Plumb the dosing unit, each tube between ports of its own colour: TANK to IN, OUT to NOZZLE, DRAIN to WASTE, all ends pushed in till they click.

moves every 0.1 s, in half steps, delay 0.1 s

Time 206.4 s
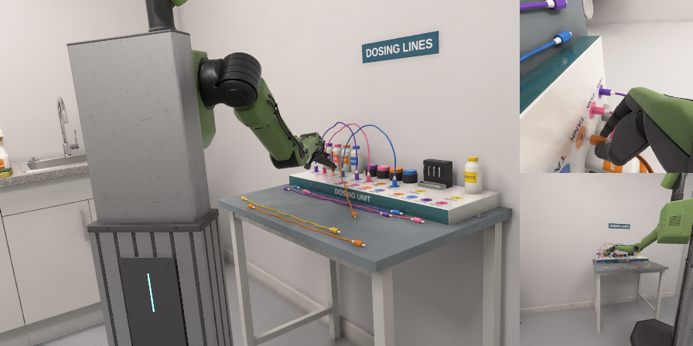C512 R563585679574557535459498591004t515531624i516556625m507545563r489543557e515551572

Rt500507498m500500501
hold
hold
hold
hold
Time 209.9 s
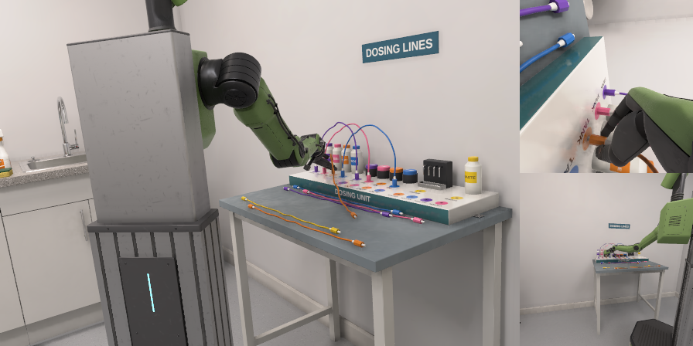C512 R563586678573560533461498592006t514530624i516557625m507545563r489542556e515551572

R502482497t500501499
Rt500502500i500502500m500500502r500499502
R500498500t501502500m500500504r500499505
Ri499503500m500499504r501498506
Rm499499507r501498506
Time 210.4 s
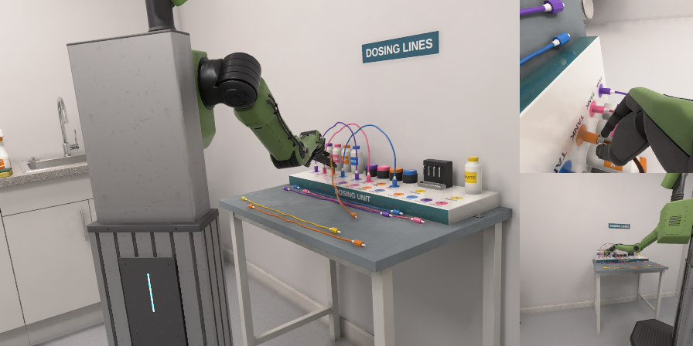C512 R563584678573560532460499592005t514532624i516559625m507544566r490541560e515551572

Rt501505500i500497500m499499508r501499506
R498500499
hold
Rt500499500i500496500
hold
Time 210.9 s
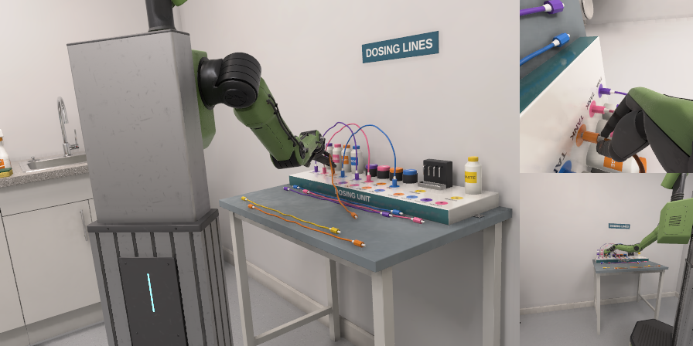C512 R563584677573560532460499592000t515536624i516556625m506543574r491540566e515551572

Ri500496500
Ri500496500
R502502504t501510497i501491497m500500499r500500499
R504506505t502519493i503484492m500500497r500500497
R503510502t502518494i503486493
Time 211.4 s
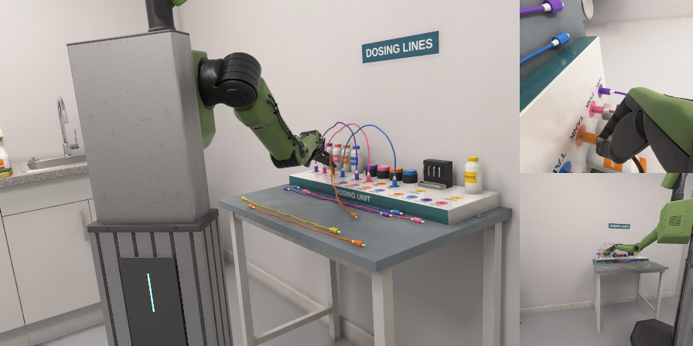C512 R563584678573560533460498592000t515536624i517552625m506543573r491540565e515550572

R502516497t502518494i503485493m500500497r500500497
R502520494t502520493i503482492m500500497r500500497
R500526493t503522491i503478489m500500497
R503532492t503524490i503474487m500500497r500500497
R503536492t504527487i504471484m500500497r500500497
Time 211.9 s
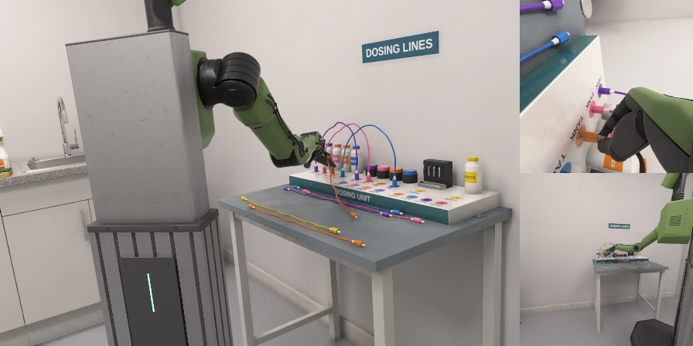C512 R563585678574559534460497592000t514539623i517553625m506543568r491540560e515550572

R504540491t505529485i506469482m500500497
R504544491t506529486m500500497r500501498
R505548489m500500497
R505552489m500501498r499501499
hold
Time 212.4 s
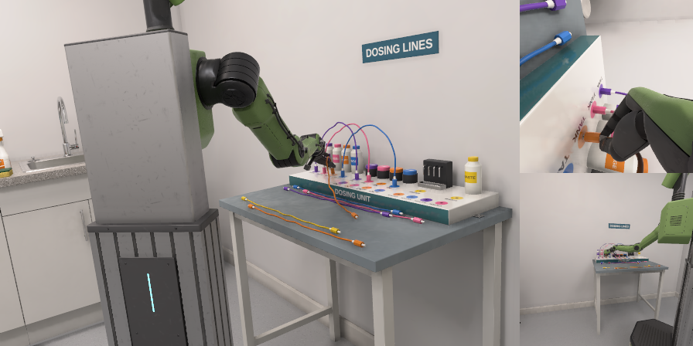C512 R563585678574557535460496592000t512541622i516554625m506544564r490541557e515551572

Ri507467482m500501499r499501499
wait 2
Rr500501499
hold
R508550486
R512552484489502505500
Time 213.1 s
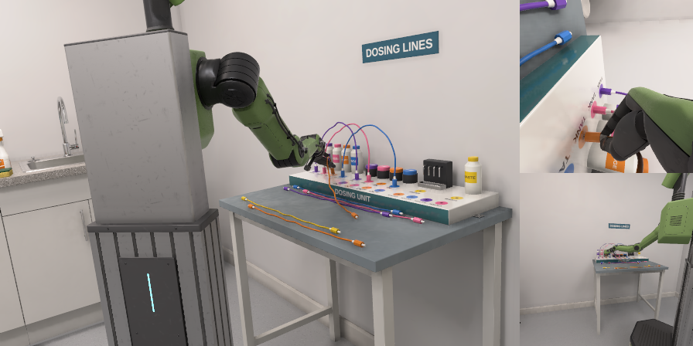C512 R563585678574557535460495592000t512542622i516555626m506545563r489543556e515551572

hold
R511552485
hold
R505544486
hold
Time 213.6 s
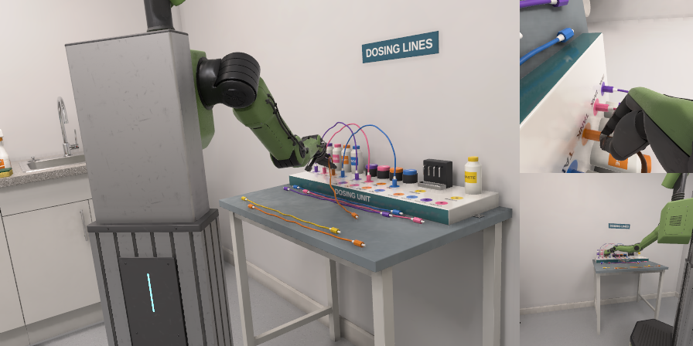C512 R564586677574558534461495592000t512542622i516555626m506545563r489543556e516551572

hold
hold
hold
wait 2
R496520495t506524488i506469483r500500501
R492498501t504509496i503484493m500499504r501499504
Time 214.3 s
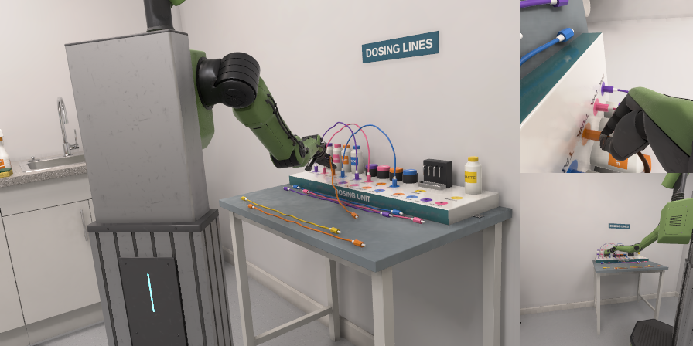C512 R564586677574558534461496592000t512543622i516555626m506545563r489543556e516551572

R490494500493498502500t503492501i500503498m500497506r501498508
R490494497t502487502i499511500m500499506r500499507
R483494493t501487502i498512500m500500504r500499506
R478492489500498500500i499510500m500500502r500499504
R473494486500496500500t500497500i500503500m500500502
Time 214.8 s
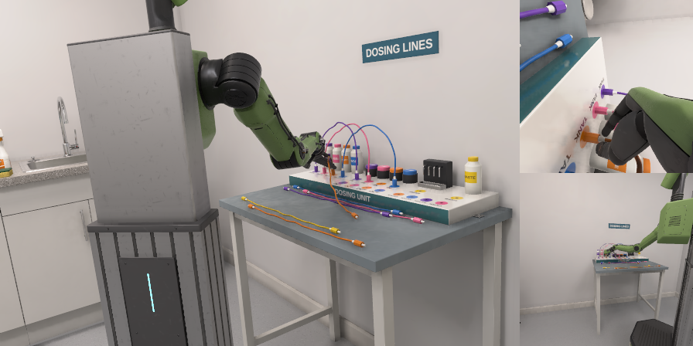C512 R561585677573560533460498592010t515529624i515564625m506543570r490541565e514553570

R467492484499496502500m500500502
R455482477500496503500m500500502
R450470463501498506500i500499500m500500502
R474466431502510514500m500500502
R506464400505524524500m500501502
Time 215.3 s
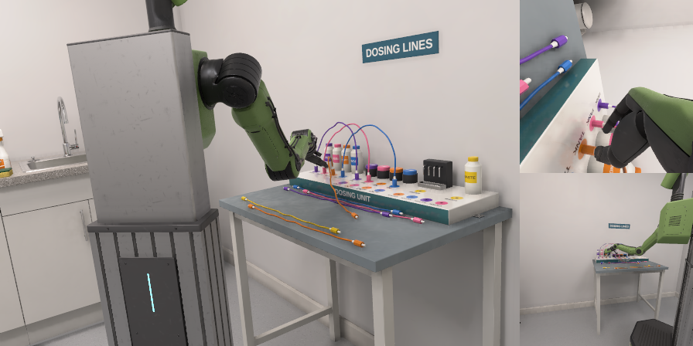C512 R551580670570562535458497591011t515528624i516566625m506543573r490540566e510562562

R527470378504532528500
R530476374504536528500
R533484373504538525500
R539490375505540524500
R548496377505542521500
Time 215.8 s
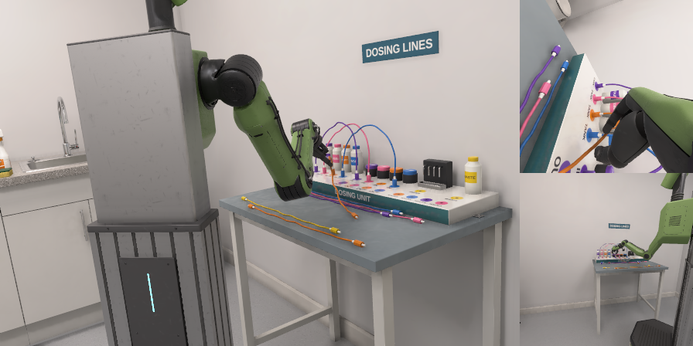C512 R556574639562577519487486598012t515528624i516566625m506544574r490540566e521570539

R554500378505544521500
R557502378504548518500
R557502378503550517500
R554504378504554515500
R547508381505556514500
